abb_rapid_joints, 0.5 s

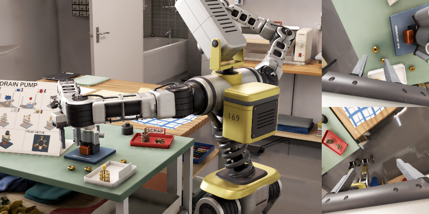R joints 145 62 -112 95 -63 115 -146, 370 -349 359, 0 0 -100, 0 -100 0, 110. L joints 84 67 -83 95 -92 92 19, 449 370 105, 0 0 -100, -16 -99 0, 44. Torso joints 444. Base. Camera -959 1225 704, 71 -65 -27, -68 -73 0
T_ROB_R: MoveAbsJ [144.8,62.4,-112.3,94.9,-62.7,114.7,-146.3], vmax, fine, tool0;
T_ROB_R: g_MoveTo 110.0;
T_ROB_L: MoveAbsJ [84.3,66.5,-83.4,94.7,-92.0,91.8,19.0], vmax, fine, tool0;
T_ROB_L: g_MoveTo 43.8;
Set_torso [444.2];
Set_base [0.0,0.0,0.0];

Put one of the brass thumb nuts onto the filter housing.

T_ROB_L: MoveAbsJ [83.6,66.6,-83.5,94.6,-92.4,91.0,21.6], vmax, fine, tool0;
Set_base [0.0,-0.1,0.0];
